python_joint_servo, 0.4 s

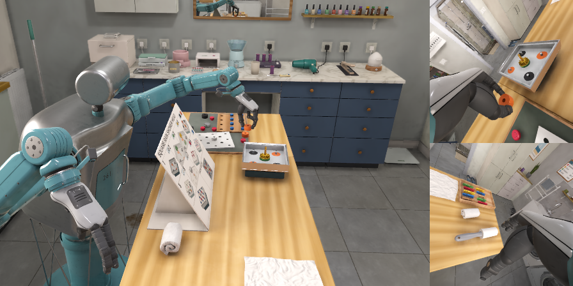R joints 147 84 -84 95 -106 105 -148, 465 -553 1072, 0 0 -100, 87 -50 0, 96, tips 15 -12 123, 21 106 124, 4 106 125. L joints 118 72 -80 94 87 -73 12, 597 406 955, 0 0 -100, -98 19 0, 16, tips 15 -25 124, 15 -68 125, 6 -45 65. Torso joints 136. Base. Camera 836 -1047 1588, -23 87 -44, 97 26 1
right.servo_j([2.560, 1.471, -1.471, 1.663, -1.852, 1.827, -2.585])
right.gripper.move(0.096)
right.move_thumb(0.015, -0.012, 0.123)
right.move_index(0.021, 0.106, 0.124)
right.move_middle(0.004, 0.106, 0.125)
left.servo_j([2.051, 1.257, -1.400, 1.647, 1.520, -1.268, 0.213])
left.gripper.move(0.016)
left.move_thumb(0.015, -0.025, 0.124)
left.move_index(0.015, -0.068, 0.125)
left.move_middle(0.006, -0.045, 0.065)
torso.move(0.136)
base.move(0.000, 0.000, 0.000)

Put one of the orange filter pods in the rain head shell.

left.servo_j([2.082, 1.088, -1.422, 1.593, 1.300, -1.373, 0.625])
left.gripper.move(0.000)
left.move_thumb(0.015, -0.032, 0.123)
left.move_index(0.016, -0.062, 0.124)
left.move_middle(0.006, -0.044, 0.065)
